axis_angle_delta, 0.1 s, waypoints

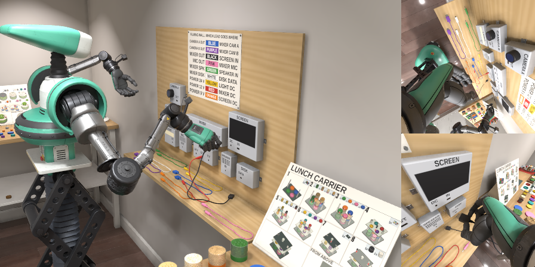R 485 -312 246, 48 23 -84, 47 -88 4, 8, tips 19 31 107, 18 62 109, 6 45 62, -10 43 55, -22 42 50. L 406 253 408, 35 -91 -21, -10 -25 96, 20, tips 15 -29 124, 21 -64 125, 4 -65 125, -12 -65 122, -28 -67 109. Base. Camera -320 -1573 737, 49 82 -28, 86 -51 1

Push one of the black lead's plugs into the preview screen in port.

right position: 0.0 0.4 1.8; rotation: -0.02 0.07 -1.00 9.5; gripper: 0.0; thumb: 0.2 2.4 -1.5; index: 0.5 -2.3 -1.7; middle: 0.0 -0.1 0.1; ring: 0.1 -0.1 0.0; little: 0.1 -0.1 0.0
left position: 0.0 0.0 0.0; rotation: 0.62 0.20 -0.76 0.5; gripper: 2.0; thumb: 0.0 0.0 0.0; index: 0.0 0.0 0.0; middle: 0.0 0.0 0.0; ring: 0.0 0.0 0.0; little: 0.0 0.0 0.0
base: 0.0 0.0 0.0
